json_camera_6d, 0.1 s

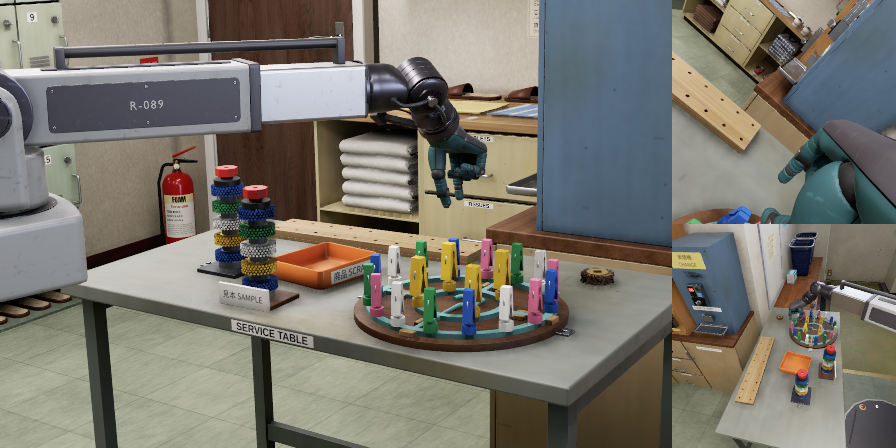R 190 -45 1765, 7 96 28, 56 -27 79, 10, tips 15 28 121, 16 72 123, 7 34 75, -8 29 68, -18 31 61. Base. Camera 542, -3 -97 -24
{"arm": {"position": [0.190, -0.045, 1.765], "rotation": [-0.828, -0.096, 0.553, 0.557, -0.269, 0.786], "gripper": 0.010, "thumb": [0.015, 0.028, 0.121], "index": [0.016, 0.072, 0.123], "middle": [0.007, 0.034, 0.075], "ring": [-0.008, 0.029, 0.068], "little": [-0.018, 0.031, 0.061]}, "base": [0.000, 0.000, 0.000]}

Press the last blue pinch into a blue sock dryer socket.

{"arm": {"position": [0.177, -0.089, 1.747], "rotation": [-0.828, -0.098, 0.552, 0.556, -0.269, 0.786], "gripper": 0.028, "thumb": [0.015, 0.015, 0.122], "index": [0.016, 0.084, 0.123], "middle": [0.006, 0.036, 0.084], "ring": [-0.009, 0.030, 0.074], "little": [-0.018, 0.032, 0.066]}, "base": [0.000, 0.000, 0.000]}
